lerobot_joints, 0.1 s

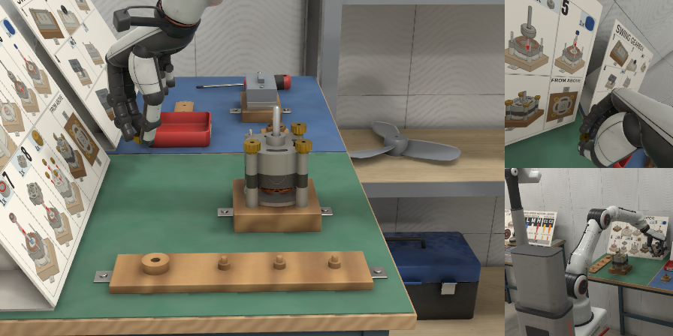R joints 8 38 70 -51 58 49, 801 -193 65, 0 -1 -100, 58 -81 1, 11, tips 21 48 176, 34 80 178, 8 80 178, -14 58 85, -30 58 77. Torso joints 397. Camera 729 882 450, -9 -92 -39, -100 10 0
{"j1.pos": 8.4, "j2.pos": 38.1, "j3.pos": 70.5, "j4.pos": -50.8, "j5.pos": 57.6, "j6.pos": 49.0, "grip.pos": 8, "thumb_x.pos": 21.5, "thumb_y.pos": 47.5, "thumb_z.pos": 176.3, "index_x.pos": 33.9, "index_y.pos": 80.0, "index_z.pos": 178.2, "middle_x.pos": 8.4, "middle_y.pos": 79.6, "middle_z.pos": 177.6, "ring_x.pos": -13.6, "ring_y.pos": 57.9, "ring_z.pos": 85.0, "little_x.pos": -30.0, "little_y.pos": 57.6, "little_z.pos": 77.0, "t1.pos": 397.5}

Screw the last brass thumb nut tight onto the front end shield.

{"j1.pos": 9.2, "j2.pos": 32.1, "j3.pos": 78.3, "j4.pos": -44.4, "j5.pos": 49.5, "j6.pos": 41.5, "grip.pos": 0, "thumb_x.pos": 22.5, "thumb_y.pos": 56.2, "thumb_z.pos": 173.6, "index_x.pos": 32.7, "index_y.pos": 74.7, "index_z.pos": 176.4, "middle_x.pos": 8.7, "middle_y.pos": 75.9, "middle_z.pos": 175.7, "ring_x.pos": -14.1, "ring_y.pos": 58.7, "ring_z.pos": 81.5, "little_x.pos": -29.9, "little_y.pos": 58.5, "little_z.pos": 74.4, "t1.pos": 397.4}
